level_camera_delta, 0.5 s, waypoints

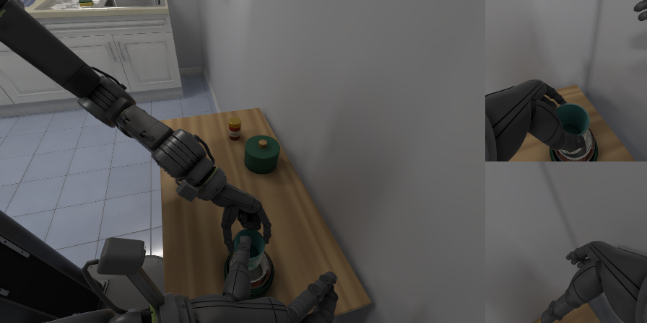R 54 261 95, 47 40 79, 87 -9 -48, 81, tips 13 -10 103, 18 89 104, 3 90 105, -11 90 102, -24 88 86. L 24 404 183, 15 78 -61, -97 0 -24, 36, tips 13 -6 105, 12 -71 105, 6 -38 52, -8 -36 47, -18 -35 43. Camera 543, 2 72 69, 100 -3 0

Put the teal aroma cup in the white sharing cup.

R500500500500500500500 L504500491500501500485t501479497i502522497m500500500r500500500l500500500
